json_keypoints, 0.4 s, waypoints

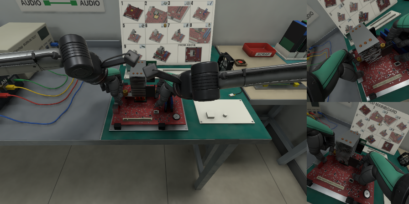R 538 -24 58, 10 34 -93, 99 -1 10, 10, tips 15 29 124, 15 64 125, 6 43 74, -10 41 66, -21 39 59. L 547 99 56, -7 -13 -99, -100 1 7, 10, tips 18 -30 125, 15 -65 126, 6 -44 75, -10 -40 66, -21 -39 60. Base. Camera 190 0 403, 70 -2 -72, -2 -100 1
{"right": {"points": [525.7, -65.4, 170.1, 522.8, -23.9, 56.5, 552.4, -24.2, 59.6], "thumb": [15.3, 29.0, 124.0], "index": [15.2, 64.4, 125.5], "middle": [6.0, 43.2, 73.8], "ring": [-9.8, 40.7, 66.2], "little": [-21.1, 39.0, 59.2]}, "left": {"points": [555.6, 114.9, 174.9, 532.0, 99.4, 57.4, 561.8, 99.2, 55.2], "thumb": [17.7, -29.6, 124.7], "index": [14.8, -65.3, 125.9], "middle": [6.3, -43.7, 74.6], "ring": [-9.6, -40.2, 66.4], "little": [-21.3, -39.1, 59.8]}, "base": [0.0, 0.0, 0.000]}

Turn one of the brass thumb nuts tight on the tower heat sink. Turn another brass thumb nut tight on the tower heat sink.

{"right": {"points": [546.5, -77.9, 169.6, 543.4, -36.2, 56.2, 573.1, -36.4, 59.2], "thumb": [15.2, 29.1, 124.0], "index": [14.9, 65.0, 125.5], "middle": [5.8, 43.3, 73.2], "ring": [-9.8, 40.7, 65.8], "little": [-21.2, 39.1, 58.7]}, "left": {"points": [547.6, 108.9, 174.5, 523.2, 93.7, 57.0, 554.2, 93.7, 54.7], "thumb": [14.2, -28.3, 124.6], "index": [14.8, -65.3, 124.9], "middle": [6.2, -43.5, 74.9], "ring": [-9.6, -40.2, 66.5], "little": [-21.4, -39.1, 60.1]}, "base": [0.3, -0.7, -0.002]}
